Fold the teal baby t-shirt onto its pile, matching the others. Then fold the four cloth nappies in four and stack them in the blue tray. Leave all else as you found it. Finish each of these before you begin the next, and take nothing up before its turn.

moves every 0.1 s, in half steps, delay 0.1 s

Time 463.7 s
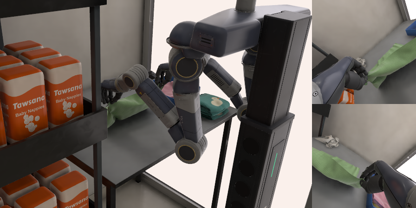C525 R513650606471595511429471564000t516544623i522557626m504555624r488552622l472554609e606660577 L465650558482596523561529426000t515455621i521442625m504444624r487447622l472445609e540659501

R525536474494498495500 L525534474494500495500
R520530478496500496500 L520528480494500497500e551484509
R511514489 L511514489e527492509
hold
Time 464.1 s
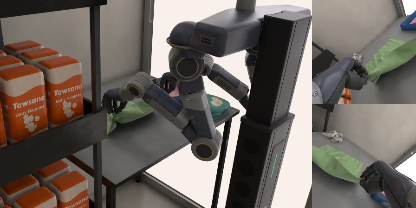C525 R518658601475596508427475564000t516544622i522557626m504555624r488552622l472554609e615659576 L470657553485597519561525425000t515455621i521442625m504444624r487447622l472445609e552656502

hold
hold
hold
hold
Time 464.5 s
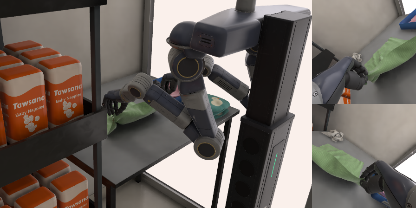C525 R518658601475597508427476564000t516544622i522557626m504555624r488552622l472554609e616659576 L470658552485597519561524425000t515455621i521442625m504444624r487447622l472445609e553656502

R500498498
L500500498
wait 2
R502500498
hold
R509498491498500500500
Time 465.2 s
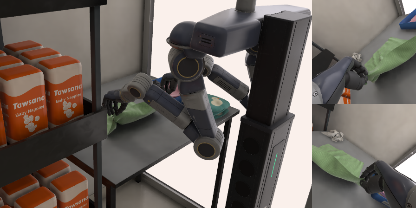C525 R518658601475597508427476564000t516544622i522557626m504555624r488552622l472554609e615659576 L470658552485597519561524425000t515455621i521442625m504444624r487447622l472445609e553656502

R516496481498502500500 L502500498
R518496476498502498500
R520496476498502498500 L504500498
R520496478
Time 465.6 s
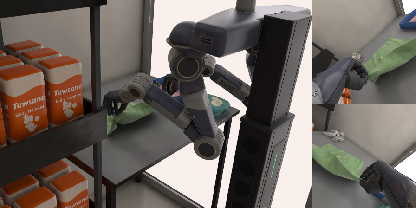C525 R521658598476597507428477565000t516544622i522557626m504555624r488552622l472554609e617659576 L470658552485597519561524425000t515455621i521442625m504444624r487447622l472445609e553656502

R518496478498502498500 L502500498
R518496478 L502500496
R518496478498502498500
R514498485
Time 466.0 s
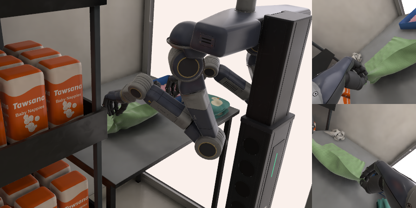C525 R525657593477597507428479566000t516544622i522557626m504555624r488552622l472554609e620658577 L470658552485597519561524425000t515455621i521442625m504444624r487447622l472445609e554656502

hold
hold
hold
hold
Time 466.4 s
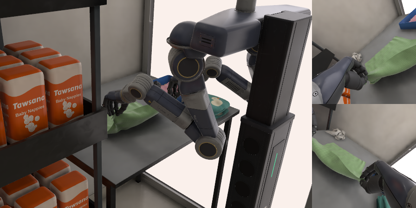C525 R527657591478597506428480567000t516544622i522557626m504555624r488552622l472554609e621658577 L470658552485597519561524425000t515455621i521442625m504444624r487447622l472445609e554656502

R487490513502500502500 L493498505502500502500
R475482528506500503500 L486496515504500502500
R469484531506500503500 L482496518506498503500
R469486533506502505500 L482498518506498503500
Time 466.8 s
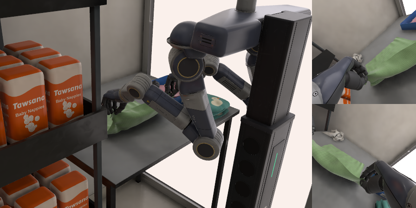C525 R523655595477597509429477566000t516544622i522557626m504555624r488552622l472554609e617659577 L468658554483597520561526425000t515455621i521442625m504444624r487447622l472445609e552656502

R469488531 L482498516504500504500
R471490531504500504500 L482498516504500504500
R471492531506500505500 L482498518506498505500
R471494531 L482498518506498505500
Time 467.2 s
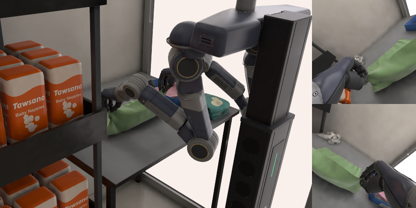C525 R515653603474596511430473566000t516544622i522557626m504555624r488552622l472554609e609660577 L464657558481595523561530427000t515455621i521442625m504444624r487447622l472445609e548658502

R471498531504500502500 L482500518506498505500
R469500531504500504500 L482502518506498505500
R469504531504502504500 L482504518506498505500
R469506531506502503500 L480508518506498505500
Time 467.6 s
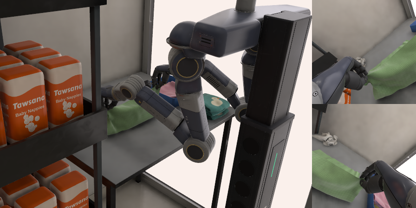C525 R508652610472595514431470565000t516544622i522557626m504555624r488552622l472554609e602661578 L459658563477594527561535429000t515455621i521442625m504444624r487447622l472445609e545658501

R469510531506500503500 L480510518505498507500
R469512533 L480512518507498507500
R471514531502500502500 L480514520506496505500
R471514531504500502500 L480514520506496505500
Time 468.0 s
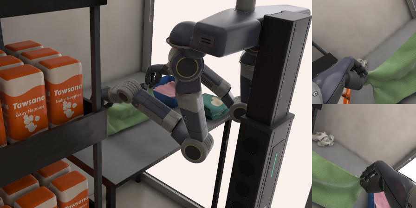C525 R500655617471594517431467565000t516544622i522557626m504555624r488552622l472554609e597661579 L454660567474592530561540431000t515455621i521442625m504444624r487447622l472445609e543659501

R471516531 L480514520
R471518529 L480516520504498502500
R471524529500502500500 L480520520504498502500
R471528529502502500500 L480522522502498502500
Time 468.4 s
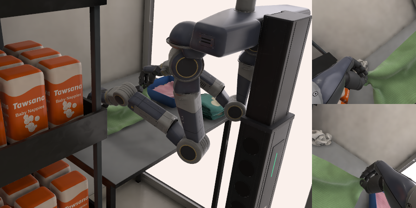C525 R494659624471594518431466564000t516544622i522557626m504555624r488552622l472554609e593660580 L449664572471590532561543434000t515455621i521442625m504444624r487447622l472445609e540659501

R473534529502502500500 L480524522502498502500
R473538529 L480526522502496502500
R473542529 L478528522502496502500
R475540526502502500500 L480528520502498502500
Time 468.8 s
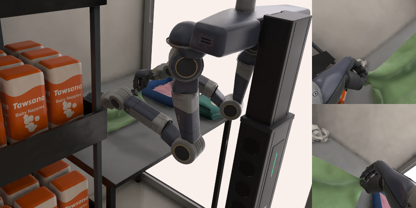C525 R487667631471594519432466565000t516544622i522557626m504555624r488552622l472554609e589660582 L444670577469589533562545436000t515455621i521442625m504444624r487447622l472445609e535660500

R486526515 L489516513
L498504504
R502498500500500500500 L502498498
R502498498
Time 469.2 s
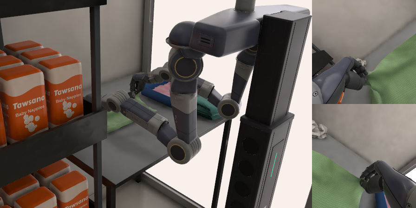C525 R484672634472594520432466565000t516544622i522557626m504555624r488552622l472554609e587659583 L441673579469589533562546436000t515455621i521442625m504444624r487447622l472445609e532660500

hold
L500500500
R498508502497500494500 L498510504494500495500
R495518506495500489500 L493518507489498491500
R493522507493500487500e472494503 L491522507489498489500
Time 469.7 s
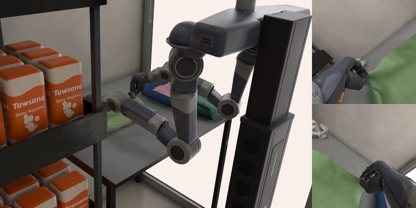C525 R484673634474595519432468566000t516544622i522557626m504555624r488552622l472554609e586659583 L441674580470590531563544435000t515455621i521442625m504444624r487447622l472445609e531660500

R493522507493500485500 L491524507489498489500
R493520505493498485500 L491524509487498487500
R495520506491500485500 L491522507487498489500
R498516504491500487500 L496516504489500489500
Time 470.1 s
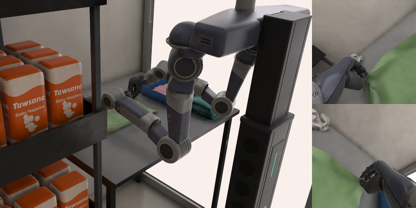C525 R482678635484598514428479566000t516544622i522557626m504555624r488552622l472554609e580657584 L439680581478595523567532433000t515455621i521442625m504444624r487447622l472445609e522661501

R502510502491500489500 L502508500489500489500
R504508500489500489500 L504504496487500489500
R502508498489500489500 L504506496487500489500
R502508498491500491500 L504508496489500489500
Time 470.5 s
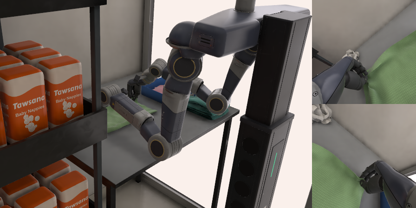C525 R482681636494600507427491568000t516544622i522557626m504555624r488552622l472554609e575656586 L439683581486598514570519431000t515455621i521442625m504444624r487447622l472445609e515660502

R500508500491500491500t501517493 L504506498489500489500t502489496e466492501
R500504502t501511495i499491496m500497499r500501500l500501500 L502502498493500491500t501494498i500507498m501501500r500499500l500499500
R496500504498500498500t499499500i499498499m500502501r500506500l500506500 L500500498496500496500t500505501i500501499m500496501r500494500l500494500
R495498506t499491502i499502500m500504501r500508500l500507500 L502500500498500498500t500513502i500497500m500494501r500491500l500492500
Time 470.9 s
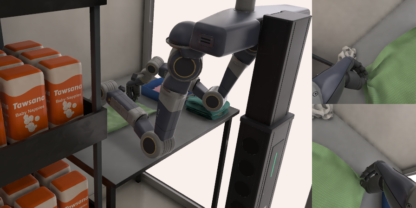C525 R482683636500600500427500568000t516544623i522557626m504555624r488552622l472554609e571654588 L439684581494600506571509430000t515455622i521442625m504444624r487446622l472445609e509659502

R495498508t499489502i500503500m500505501r500508500l500506500 L502498502498500500500t500513502i500496500m500494501l500493500
R495498508t499487502i500506500m500506500r500507500l500507500 L500498502498500500500t500514502i500492501m500493501r500492500l500492500
R495498506t500494501i500503500m500503500r500503500l500504500 L500498500498500498500t500507501r500496500
R495498506t500495500i500505500m500505500r500505500l500506500 L500498500498500498500t500508500i500492500m500493500r500492500l500492500
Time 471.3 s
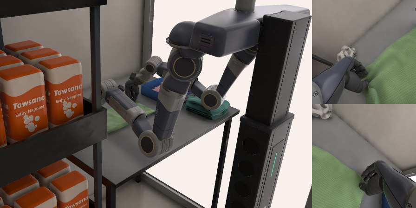C525 R481683637500600500427500568012t515533624i521560625m504560625r488561622l472562609e569653589 L439685581495600505571507430016t515468624i521438625m504437625r487437622l472436609e508658503

R495498506m500503500r500503500 L502500500498500498500t500504500i500497500m500497500r500497500l500496500
R495496506t500495500i500506500m500506500r500506500l500506500 L502500502t500508500i500493500m500492500r500492500l500492500
R495496508t500497500i500503500m500503500r500503500l500503500 L500498502498500498500t500504500i500497500m500496500r500497500l500496500
R495498508t500494500i500506500m500506500r500506500l500506500 Lt500509500i500491500m500492500r500491500l500492500
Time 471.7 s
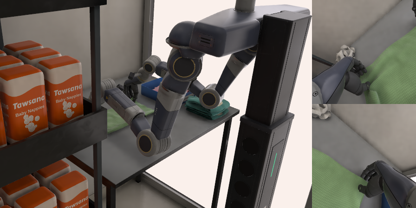C525 R479683638500600500427500568022t515528625i521565625m504565625r488566622l472568609e568652590 L439685581497600504571505430029t515475624i521431625m504431625r487430622l472428609e506658503

R495498506i500504500m500504500 L500500500498500500500
Li500495500
Lm500498500
hold
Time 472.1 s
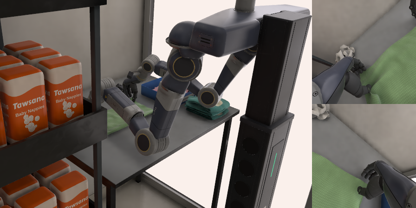C525 R478683640500600500427500568033t515523625i521571625m504571625r488572622l472574609e566651591 L439685581498600502571503430046t515483624i521422625m504423625r487422622l472420609e505657504

hold
R500484502 L502482498
R500468502 L502464498
R500460502 L502458500
R500462502500498500500 L504460500500502500500
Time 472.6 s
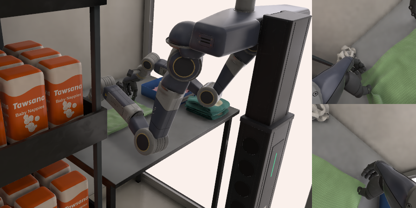C525 R477679640500600500427500568034t515523625i521571625m504571625r488572622l472574609e565650591 L439681581498600502571503430047t515484624i521422625m504422625r487421622l472420609e504657504

R502464496500488500500 L512464499500514500500
R507468489502476502500 L522468500500526500500
R512470483502470502500 L526470499500532500500
R514472483502470502500 L526470499502534500500
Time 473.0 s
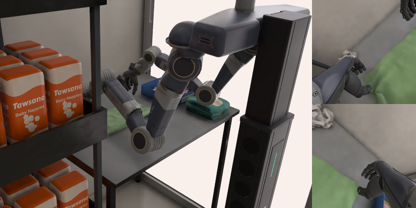C525 R478672639500600501421499561034t515523625i521571625m504571625r488572622l472574609e565650592 L441674581498600503564503423047t515484624i521422625m504422625r487421622l472420609e501656504

R512472485500470502500 L526472499502532500500
R512472485500470502500 L526472497502532500500
R512472485502470502500 L526472499502532500500
R512474485500470502500 L526472499500532500500
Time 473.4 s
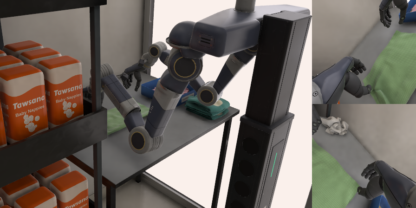C525 R480666636498600502409497541034t515523625i521571625m504571625r488572622l472574609e566650593 L446668581498600504543505410047t515484624i521422625m504422625r487421622l472420609e500656503

R512472485500470504500 L526472499500532500500
R511472487500472504500 L524474498502530500500
R507484491500482502500 L514482497502518500500
L506494499
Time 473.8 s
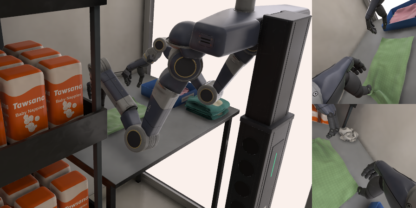C525 R482660632495600501402495520034t515523625i521571625m504571625r488572622l472574609e567650595 L452662581499600505520505402047t515484624i521422625m504422625r487421622l472420609e496654503

R502498500
hold
hold
hold
R491508487500486500500t500498500i500501500m500501500r500501500l500501500 L516506504500512500500t500501500i500499500m500499500l500499500
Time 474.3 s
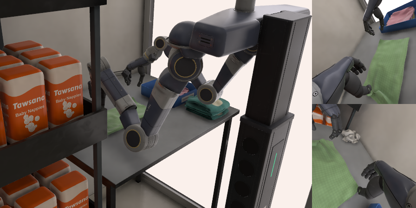C525 R482660632495600501402495517034t515523625i521571625m504571625r488572622l472574609e567650596 L452661581499600506518506402047t515484624i521422625m504422625r487421622l472420609e495654503

R480516476500472498500t500497500i500503500m500503500r500503500l500503500 L529514507500524500500t500502500r500499500l500498500
R476520474500468498500 L535518509498530500500i500499500
R476518474500468500500t500497500i500503500m500503500r500503500l500503500 L535518509498530502500i500499500m500499500r500498500
R477520472500468500500i500502500m500502500 L535518509500530502500i500499500
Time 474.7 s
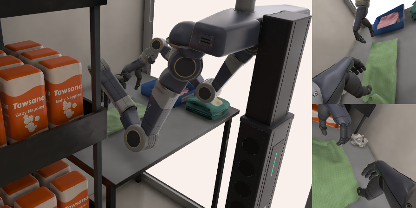C525 R478663628496600500400496498039t515520624i521574625m504574625r488574622l472576609e565649597 L458664583500600505500505400049t515486624i521421625m504421625r487421622l472418609e496654503

R477518472500468500500t500497500i500503500m500503500r500503500l500503500 L535518508500530500500t500501500i500498500m500498500l500498500
R479518472500468500500 L535516508500530500500
R476518474500468500500t500497500i500503500m500503500r500503500l500503500 L533516509500530500500t500502500i500498500m500498500r500499500
R476520474500468500500 L533518509500530500500e488496501
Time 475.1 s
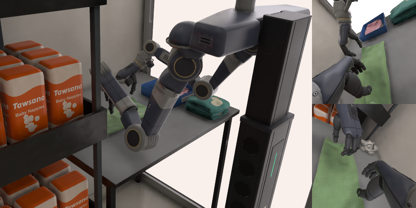C525 R472668621497600500404497473045t514517624i521577625m504577625r488577622l472579609e562646598 L465668585500600505477505403052t515486624i521420625m504419625r487419622l472417609e496654503

R476518474500468500500t501496500i500503500m500503500r500503500l500503500 L535518509498528500500t500502500m500499500r500498500l501499500
R477518472500468500500 L533516509498528500500i500499500
R477518472500468500500t500497500i500503500m500503500r500503500l500503500 L535516509500530500500i500499500m500499500r500498500l500499500
R478518474500468500500t500498500 L535518508500530500500t500501500i500499500l500499500
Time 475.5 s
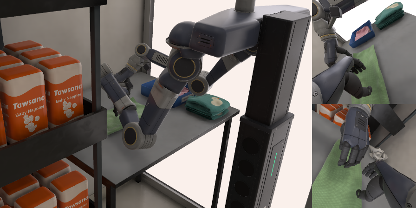C525 R467672615497600499413497450052t515514625i521580625m504580626r488580622l472583609e557642600 L472673587501600503456504410055t515488624i521418625m504418625r487418622l473416609e494653504

R478518474500468500500t500497500i500503500m500503500r500503500l500503500 L535518509500530500500t500502500i500498500m500498500l500499500
R477518472500468500500 L533518509500530500500l500499500
R478518474500470500500 L531518507500526500500
R487520485500482502500 L522520504500516500500
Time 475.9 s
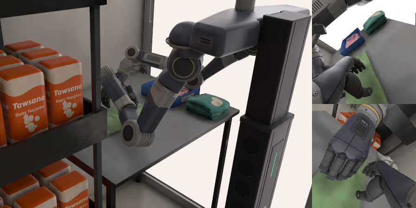C525 R461677609499600498428498431057t515511625i521583625m504583625r488583622l472586609e550635602 L479677589502600503437504422058t515490624i521417625m504417625r487417622l472414609e493653506

R499524494 L510522501
R504526498 L504524500
R504526500 L502526500
R502524500 L502526500
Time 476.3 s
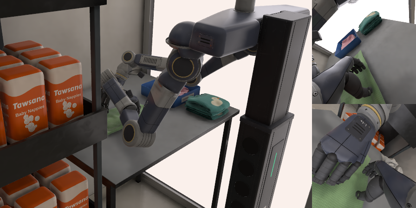C525 R460682608498600498432497427058t515510625i521583625m504583625r488583622l472586609e547632602 L481682590502600503434504425059t515490624i521416625m504416625r487417622l472414609e494653506

R502522500 L502524498
R504514500500500500500 L500514498
hold
Lt501500501
